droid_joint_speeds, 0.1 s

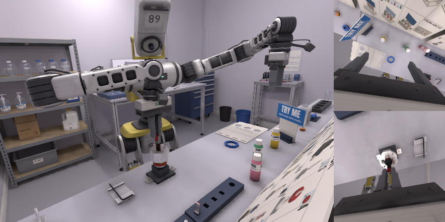R joints 91 42 -81 122 -84 97 73, 351 -126 155, 0 1 -100, 13 -99 -1, 11. L joints 122 56 -103 84 -74 105 -132, 460 341 281, 0 0 -100, 34 -94 0, 110. Torso joints 422. Base. Camera 860 -354 394, -84 45 -28, 48 87 -4

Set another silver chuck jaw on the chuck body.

[-0.04, -0.01, -0.04, 0.01, -0.07, -0.02, 0.01, 1.00, 0.00, 0.00, 0.00, 0.00, 0.00, 0.00, 0.00, 0.00, 0.000, 0.000, 0.000, 0.00]
